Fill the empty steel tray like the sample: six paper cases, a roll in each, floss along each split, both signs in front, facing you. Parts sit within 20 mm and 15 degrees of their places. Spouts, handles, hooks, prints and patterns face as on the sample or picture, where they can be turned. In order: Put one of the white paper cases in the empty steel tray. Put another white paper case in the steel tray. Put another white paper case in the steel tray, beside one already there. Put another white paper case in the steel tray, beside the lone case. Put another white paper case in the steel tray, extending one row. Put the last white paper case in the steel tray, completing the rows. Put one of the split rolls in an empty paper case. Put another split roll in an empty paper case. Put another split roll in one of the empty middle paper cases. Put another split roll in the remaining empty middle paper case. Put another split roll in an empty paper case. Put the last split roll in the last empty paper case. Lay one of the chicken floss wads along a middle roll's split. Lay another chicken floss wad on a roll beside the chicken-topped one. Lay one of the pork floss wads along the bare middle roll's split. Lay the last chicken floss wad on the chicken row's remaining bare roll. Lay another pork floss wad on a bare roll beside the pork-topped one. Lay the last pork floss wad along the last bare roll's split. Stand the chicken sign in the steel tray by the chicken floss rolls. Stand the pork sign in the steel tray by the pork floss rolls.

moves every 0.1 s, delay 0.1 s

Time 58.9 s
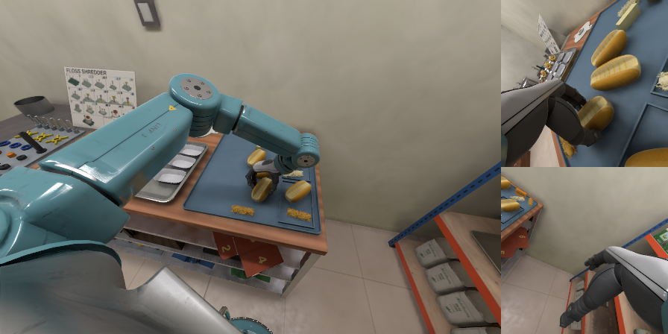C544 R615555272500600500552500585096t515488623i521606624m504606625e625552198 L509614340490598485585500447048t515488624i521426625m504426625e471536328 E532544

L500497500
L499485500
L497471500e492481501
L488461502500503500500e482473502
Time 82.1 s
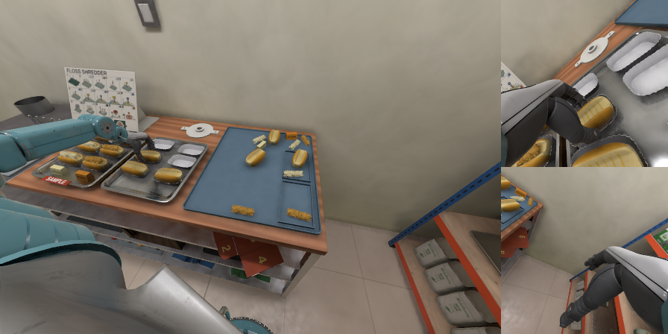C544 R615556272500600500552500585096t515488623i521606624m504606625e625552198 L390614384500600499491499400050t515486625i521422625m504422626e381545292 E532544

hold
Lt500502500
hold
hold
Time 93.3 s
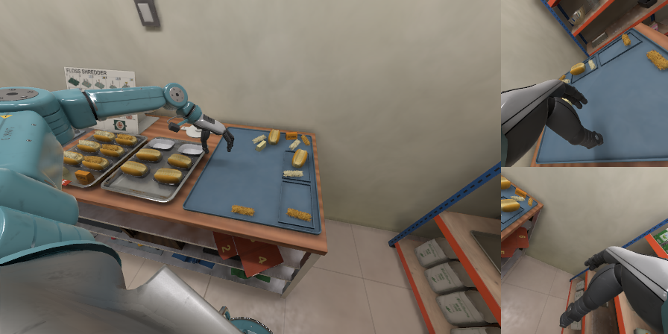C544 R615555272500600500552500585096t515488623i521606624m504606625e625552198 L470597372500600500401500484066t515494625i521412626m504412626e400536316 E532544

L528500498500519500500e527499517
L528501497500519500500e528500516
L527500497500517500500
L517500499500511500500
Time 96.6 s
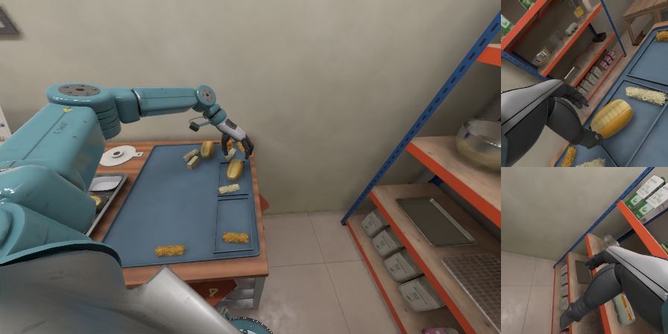C544 R615555272500600500552500585096t515488623i521606624m504606625e625552198 L486601371500600500402500519066t515494625i521412626m504412626e418538326 E532544

L495511483
L495520485500499500500
L497526492i500501500m500503500
L499525497t500497500i500504500m500505500
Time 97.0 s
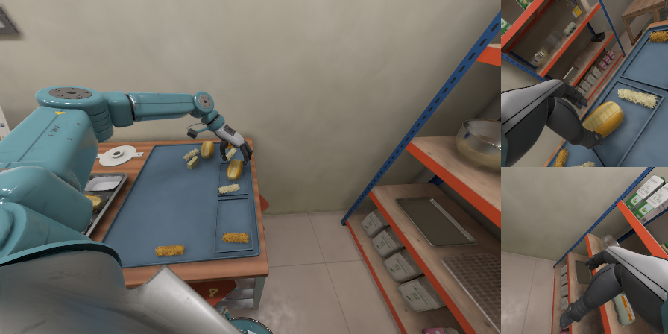C544 R615555272500600500552500585096t515488623i521606624m504606625e625552198 L484606366500600500402500519066t515494625i521412626m504412626e414539325 E532544

L500520499m500505500
L500511500i500504500m500505500
Lt500498500i500504500m500505500
Lt500498500i500504500m500506500
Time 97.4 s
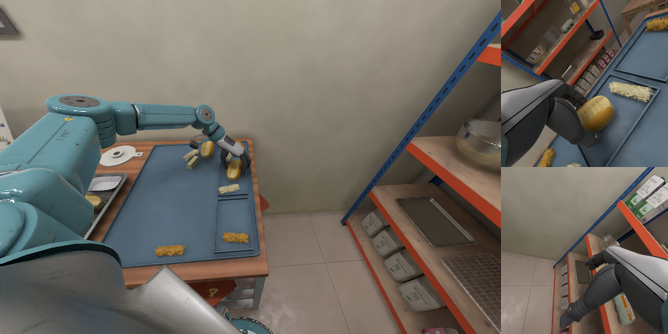C544 R615555272500600500552500585096t515488623i521606624m504606625e625552198 L484614365500600500402500518059t515491625i521416626m504418626e415543325 E532544

Lt500498500i500505500m500506500
Lt500497500i500505500m500506500
Li500505500m500503500
Lt500502499i500506499m500500499
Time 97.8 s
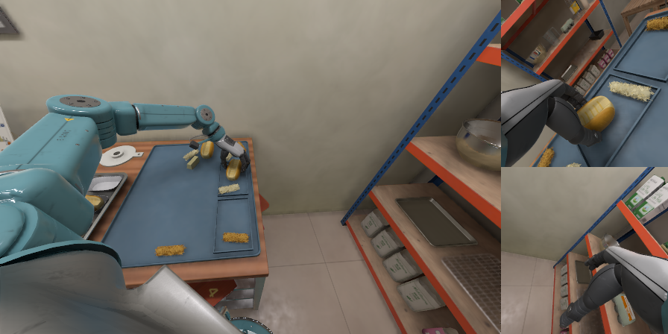C544 R615555272500600500552500585096t515488623i521606624m504606625e625552198 L484614365500600500402500518052t515490625i521422626m504424626e415543325 E532544

Li500506499
L500500499t500497500i500502500m500503500
Lt500492500i500501500m500504500
hold
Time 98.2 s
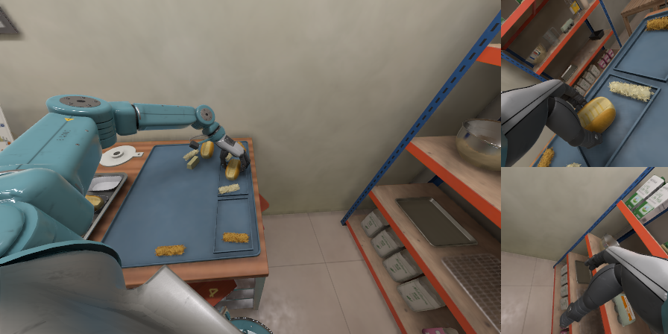C544 R615555272500600500552500585096t515488623i521606624m504606625e625552198 L484614365500600500402500518050t515491624i521426625m504426625e415543324 E532544

L499499500i500503499m500503499
Li499504499m500504499e500496500
Lt500494500
Li500503500
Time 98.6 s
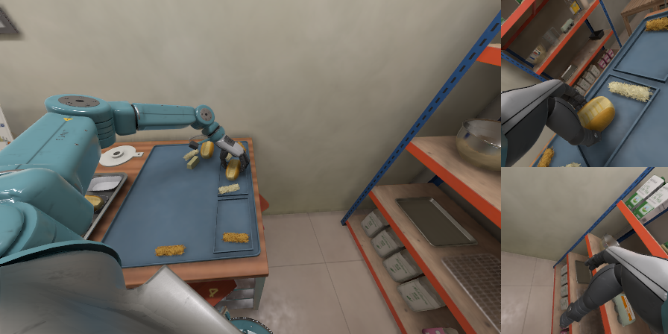C544 R615555272500600500552500585096t515488623i521606624m504606625e625552198 L484614365500600500402500518048t515489624i521427625m504427625e415542325 E532544

L501498500
L500486500
L498471500
L488461499500496500500
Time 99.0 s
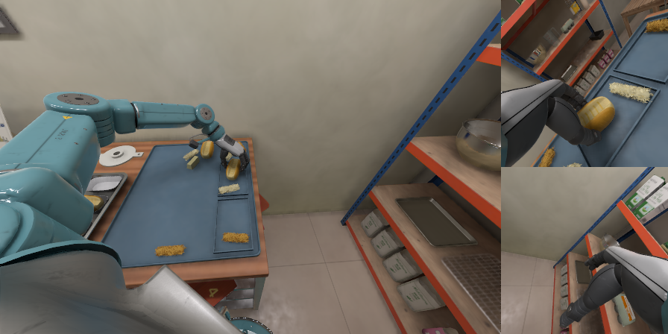C544 R615555272500600500552500585096t515488623i521606624m504606625e625552198 L484610365500600500402500518046t515488625i521427625m504428625e413540324 E532544

L477458497500492500500
L464465495500488500500
L455474494500485500500
L449485494500483500500t501494500i500504500m500504500
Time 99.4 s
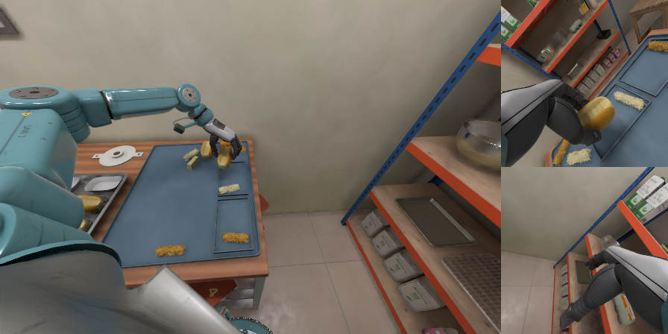C544 R615555272500600500552500585096t515488623i521606624m504606625e625552198 L475596364500600500400500508046t515488625i521427625m504428625e403537318 E532544

L447494494500482500500
L446499493499482500500
L446500493499482500500
L446500494500482500500e476514460
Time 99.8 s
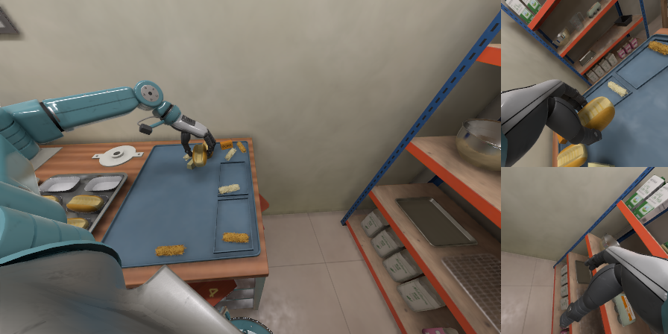C544 R615555272500600500552500585096t515488623i521606624m504606625e625552198 L453592361500600500402500482044t516488625i521428626m504429626e387540302 E532544

L446500494500481500500e479516461
L446500493500481500500t499494499m500502499e482515461
L446500493500482501500e486512464
L446500493500482501500e489509467
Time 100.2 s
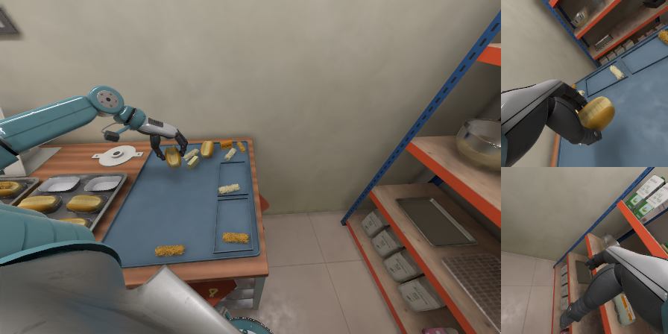C544 R615555272500600500552500585096t515488623i521606624m504606625e625552198 L430592358501600501410501456044t516487625i521428626m504429626e378546285 E532544

L446500494499482500500e492509470
L446500494499482500500
L446500494500481500500
L446500493500481501500
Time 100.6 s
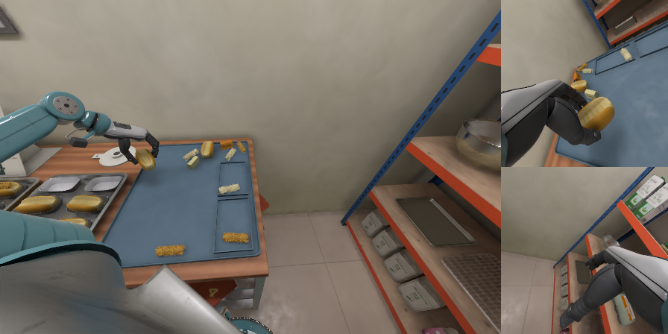C544 R615555272500600500552500585096t515488623i521606624m504606625e625552198 L407592356501600500425501434043t515487624i521428626m504429626e374550272 E532544

L446500493500482501500
L446500494500482501500e499504484
L446500494500482500500
L446500494500482500500
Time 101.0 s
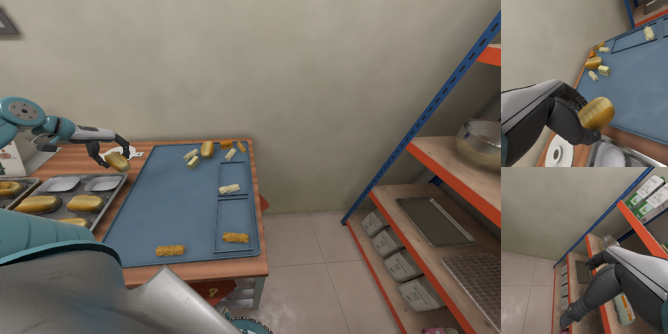C544 R615555272500600500552500585096t515488623i521606624m504606625e625552198 L384592353500600500445500416043t515487624i521429626m504429625e373551263 E532544

L446500493500481501500
L446500493500481501500
L446501493500482501500
L446503494500482501500
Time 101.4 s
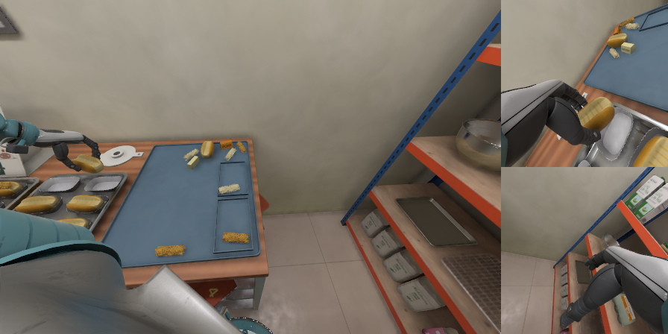C544 R615555272500600500552500585096t515488623i521606624m504606625e625552198 L361592350500600500470500405043t515487624i521429626m504429625e372551260 E532544

L447505494500482501500
L449511494500482500500
L452516495500483500500
L459518496500486501500t501495500m500503499
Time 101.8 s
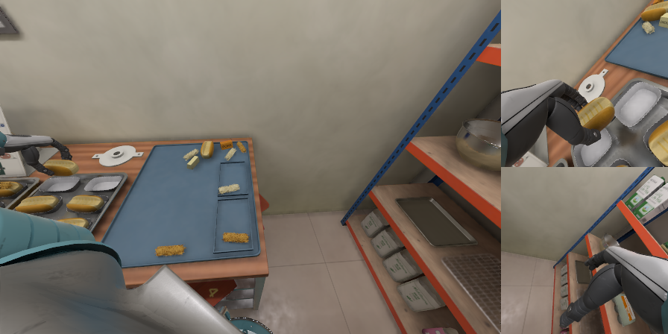C544 R615555272500600500552500585096t515488623i521606624m504606625e625552198 L339595347501600500496500400043t515487624i521429626m504429625e373550263 E532544

L469517497500489501500
L482510498500494501500
hold
hold
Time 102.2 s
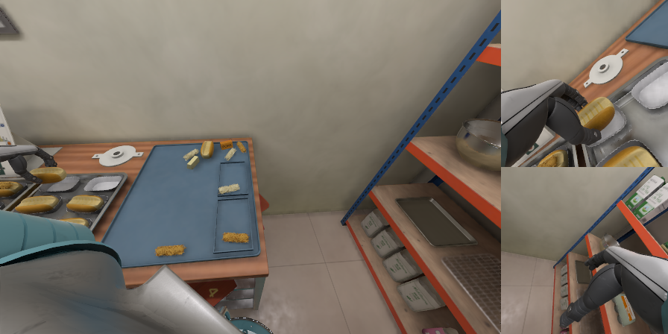C544 R615555272500600500552500585096t515488623i521606624m504606625e625552198 L325601345501600500512500401043t515487624i521429626m504429625e373551268 E532544

hold
L501513504500505500500
L501524507500509500500
L501527506
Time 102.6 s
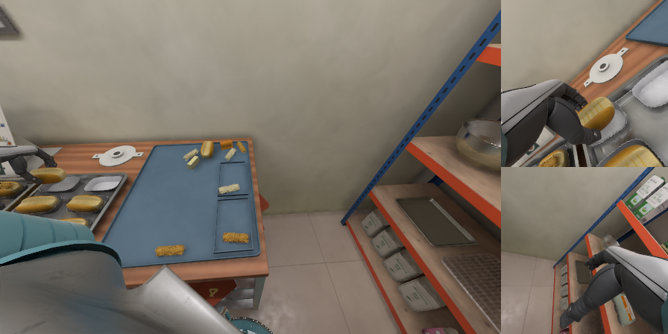C544 R615555272500600500552500585096t515488623i521606624m504606625e625552198 L325605346500600500507500400043t515487624i521429626m504429625e375553273 E532544

L501523501
L501514495500496500500
L501506490500491500500
L501501487500489500500
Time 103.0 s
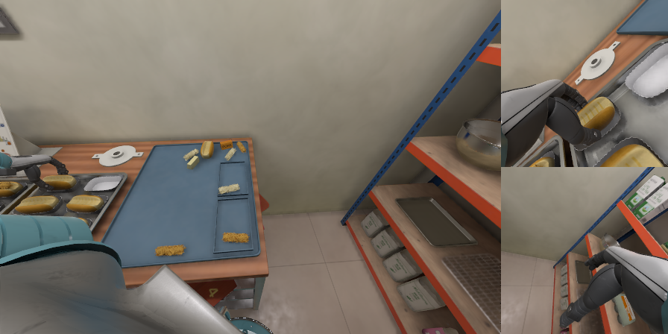C544 R615555272500600500552500585096t515488623i521606624m504606625e625552198 L326612346500600500506500400043t515487624i521429626m504429625e375556274 E532544

L501499488501489500500
L501500493
L501503498t500496500i500502500m500502500
Lt500499500i500501500m500501500
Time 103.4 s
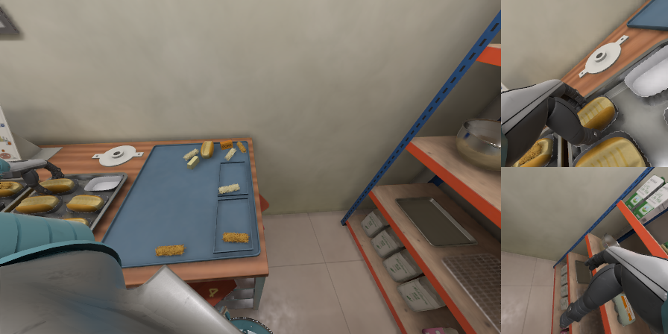C544 R615555272500600500552500585096t515488623i521606624m504606625e625552198 L326613342500600501520501402043t515487624i521429626m504429625e374556263 E532544

L500502501500501500500t500501500i500499500m500499500
Lt500501500
Lt500502500i500498500m500498500
Lt500502500i500497500m500497500
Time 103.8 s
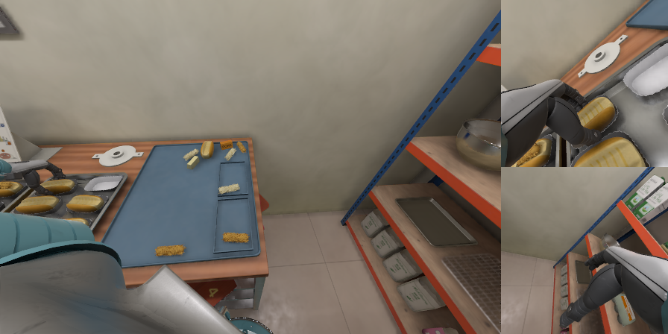C544 R615555272500600500552500585096t515488623i521606624m504606625e625552198 L326614342500600501519501402046t515488625i521428626m504428626e374556264 E532544

Lt500506500i500493500m500493500
Lt500506500i500491500m500490500
Lt500504500
Lt500501500
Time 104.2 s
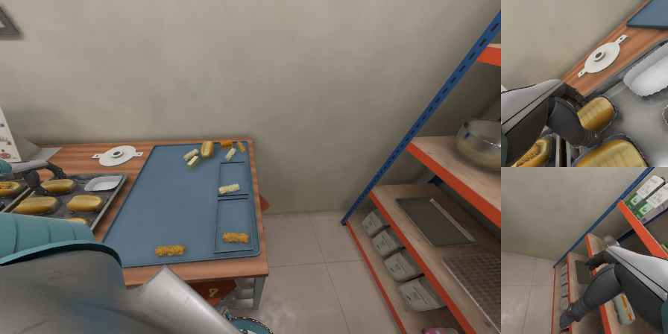C544 R615555272500600500552500585096t515488623i521606624m504606625e625552198 L326614342500600501519501402059t515494625i521420626m504419626e374556264 E532544

Lt500499500
hold
Lt500498500
Lt500497500
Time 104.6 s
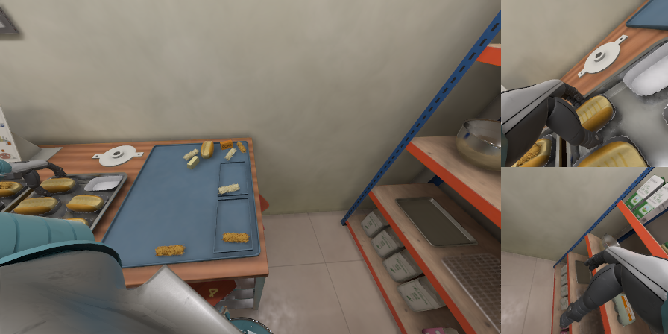C544 R615555272500600500552500585096t515488623i521606624m504606625e625552198 L326614342500600501519501402061t515493625i522418626m504417626e374556264 E532544

L500499500t500498500i499498500m500499500
L500487500
L503472501500499500500t500502500i500496500m500497500
L514463505500495499500i500496500m500496500
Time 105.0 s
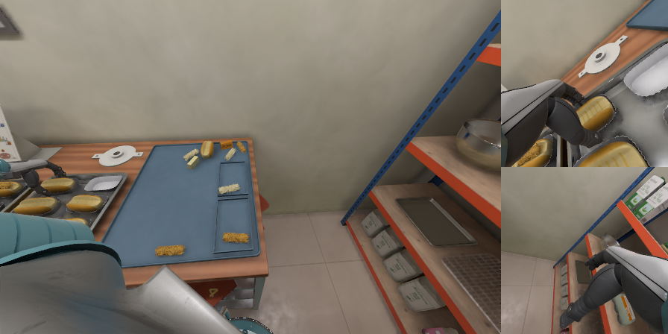C544 R615555272500600500552500585096t515488623i521606624m504606625e625552198 L326612342500600501519501402060t515491625i521416626m504416626e374555263 E532544

L528463510500491499500t500502500e496482483
L540474516500487499500
L548487519500484498500t500501500
L552495520501483497500
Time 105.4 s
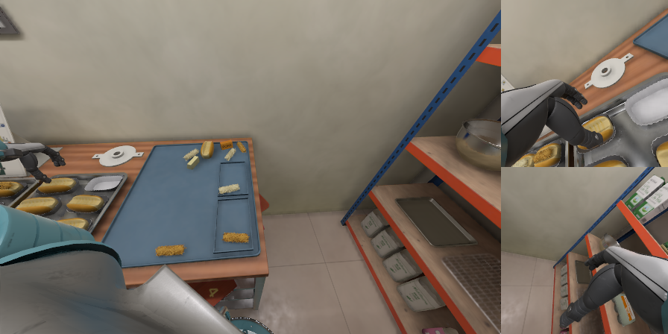C544 R615555272500600500552500585096t515488623i521606624m504606625e625552198 L339597347501600501533500406066t515493625i521412626m504412626e372546257 E532544

L553499520502483497500
L553500520502483497500e500495513
L553500521501483497500e501499521
L552500521501482498500e503501529
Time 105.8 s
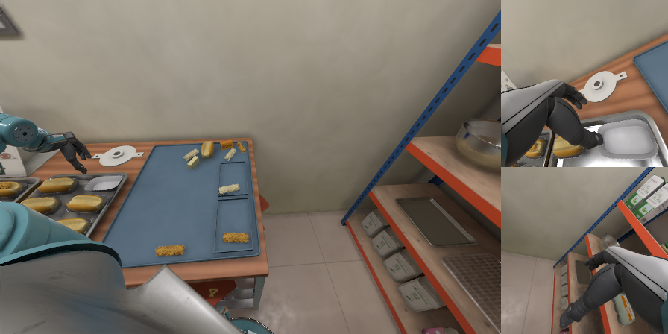C544 R615555272500600500552500585096t515488623i521606624m504606625e625552198 L359597354503600503552501415067t515494625i521412626m504412626e372543259 E532544

L552500520501482498500e505501535
L553500520502482498500
L553499520502483498500
L552501520502483498500
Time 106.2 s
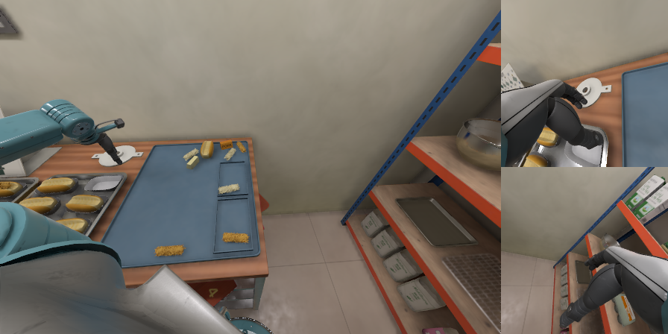C544 R615555272500600500552500585096t515488623i521606624m504606625e625552198 L381596363505600506572501431067t515494625i521412626m504412626e373543273 E532544

L553500520502483498500
L553500520502483498500
L553500520501483498500
L553500520501482499500
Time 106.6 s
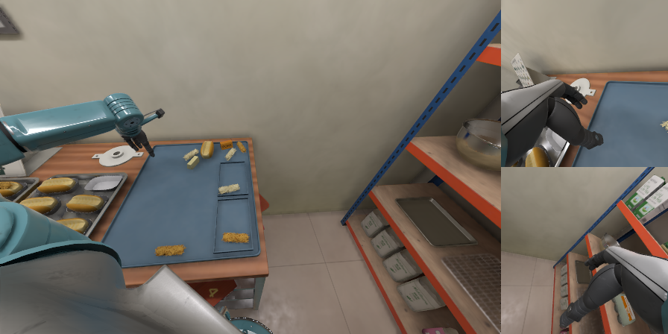C544 R615555272500600500552500585096t515488623i521606624m504606625e625552198 L403597372505599510587500450067t515494625i521412626m504412626e381541294 E532544

L553500520502482499500
L553500519502483499500
L552500519502483499500e551496541
L552503520502484500500e556497537
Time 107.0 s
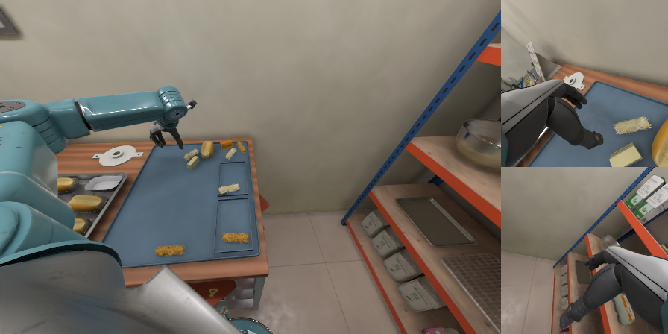C544 R615555272500600500552500585096t515488623i521606624m504606625e625552198 L425597380504599513597500474067t515494625i521412626m504412626e399540314 E532544

L551505519503484500500e557500531
L544511516502486500500
L534514513501489500500
L520510507501494500500
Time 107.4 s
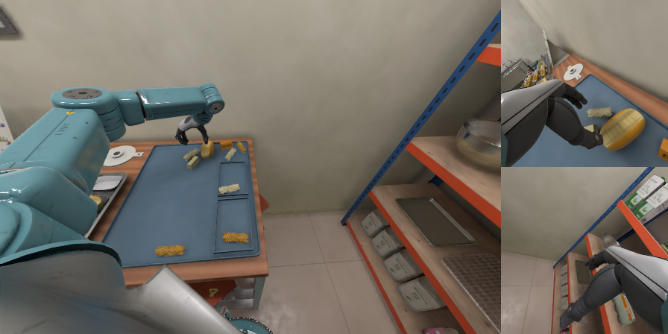C544 R615555272500600500552500585096t515488623i521606624m504606625e625552198 L445599388500599516600500497067t515494625i521412626m504412626e422540327 E532544

L507504502
hold
hold
hold
